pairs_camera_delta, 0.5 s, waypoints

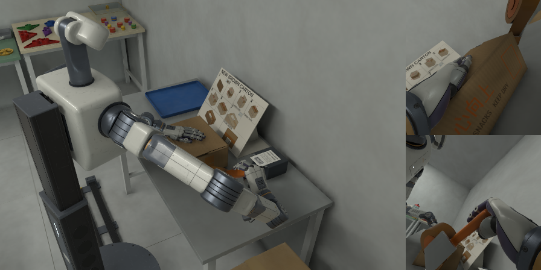R 127 125 1380, -51 -27 82, -7 -94 -35, 0, tips -6 46 117, 24 50 123, 5 48 122, -10 43 56, -22 42 51. L -83 62 1748, 44 77 46, -89 31 33, 28, tips 51 -105 74, 27 -144 97, 4 -154 102, -18 -145 97, -40 -123 85. Base. Camera 1154, 0 -80 -59

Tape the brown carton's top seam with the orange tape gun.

R: position x=+6 y=+6 z=+2 rotation rx=+1.7 ry=+3.3 rz=+3.7 thumb thumb_x=+25 thumb_y=+30 thumb_z=-15 index index_x=-5 index_y=-16 index_z=-8 middle middle_x=+0 middle_y=-14 middle_z=-8 ring ring_x=+0 ring_y=+0 ring_z=+0 little little_x=+1 little_y=-1 little_z=+1 | L: position x=-4 y=+13 z=+9 rotation rx=-0.5 ry=-1.9 rz=+2.9 grip=-4 thumb thumb_x=+0 thumb_y=+0 thumb_z=+1 index index_x=+0 index_y=+1 index_z=+1 middle middle_x=+0 middle_y=+6 middle_z=+6 ring ring_x=+1 ring_y=+12 ring_z=+12 little little_x=+0 little_y=+3 little_z=+3 | base forward=+0 left=+0 turn_left=+0.0
